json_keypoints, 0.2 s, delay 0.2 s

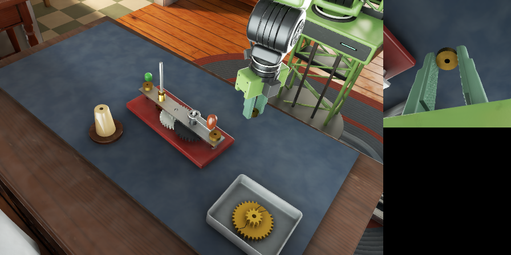R 776 143 66, 0 1 -100, -97 26 0, 27. Camera 1302 413 606, -51 -46 -73, -71 71 5
{"arm": {"points": [775.8, 141.9, 185.7, 798.4, 136.5, 65.7, 753.5, 148.6, 65.7]}}

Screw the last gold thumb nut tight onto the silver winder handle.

{"arm": {"points": [784.2, 89.9, 199.8, 793.6, 92.7, 79.7, 774.0, 87.3, 79.8]}}
